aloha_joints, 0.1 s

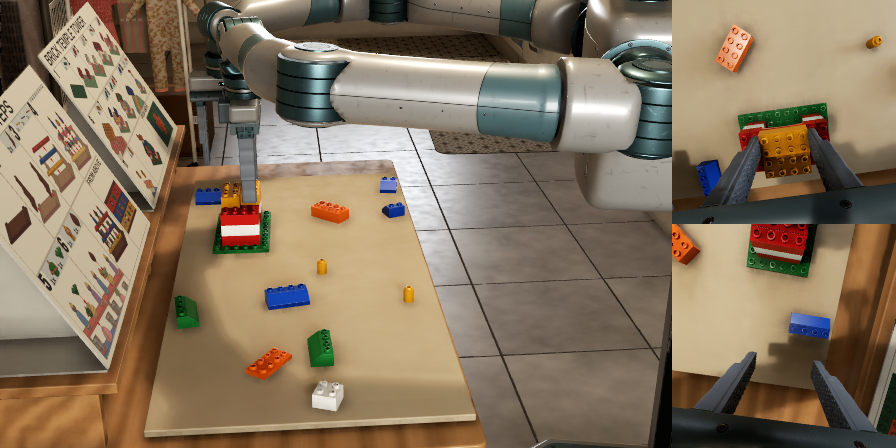R joints 94 27 -98 63 96 -85 -67, 762 -235 83, 0 0 -100, 98 21 0, 75. L joints 94 6 -94 71 -86 87 -104, 674 -41 99, 0 0 -100, -19 98 0, 62. Torso joints 630. Base. Camera 289 1445 711, 14 -90 -41, -99 -15 -2
[1.636, 0.104, -1.642, 1.245, -1.494, 1.526, -1.808, 0.49, 1.636, 0.467, -1.716, 1.097, 1.676, -1.492, -1.162, 0.59, 0.630, 0.000, 0.000, 0.000]

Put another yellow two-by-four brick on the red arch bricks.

[1.611, 0.101, -1.652, 1.231, -1.504, 1.509, -1.820, 0.37, 1.634, 0.461, -1.716, 1.082, 1.678, -1.493, -1.171, 0.59, 0.629, 0.000, 0.000, 0.000]
